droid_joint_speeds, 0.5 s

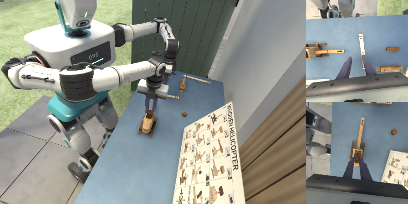R joints 108 -3 -103 82 -69 79 -29, 411 85 125, 0 1 -100, 94 34 0, 20. L joints 100 76 -96 126 95 -92 76, 350 320 108, 0 0 -100, -43 90 0, 41. Torso joints 335. Base. Camera 691 -408 733, -35 63 -69, 82 57 11

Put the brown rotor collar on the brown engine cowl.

[-0.06, -0.01, -0.03, 0.01, -0.05, -0.04, -0.07, 1.00, 0.00, 0.00, 0.00, 0.00, 0.00, 0.00, 0.00, 0.68, 0.000, 0.000, 0.000, 0.000]
